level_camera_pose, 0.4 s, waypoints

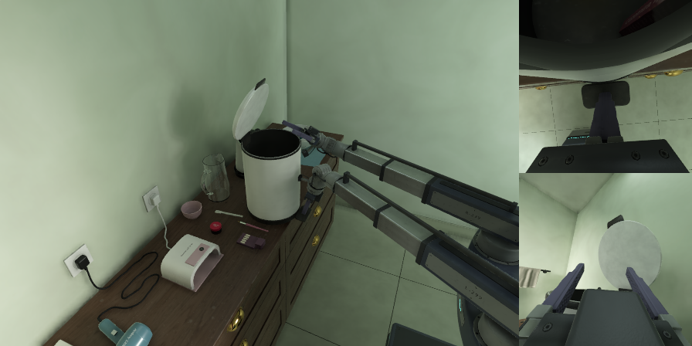R 91 627 1234, -76 -57 -31, -38 0 93, 80. L 147 991 1128, -25 96 14, 47 0 88, 0. Camera 1020, -3 57 82, 100 5 0
R523657559424443469462500593080 L537748532475596514547500588000

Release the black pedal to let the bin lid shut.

R523657559425442469462500593080 L537748532475596513546500589000
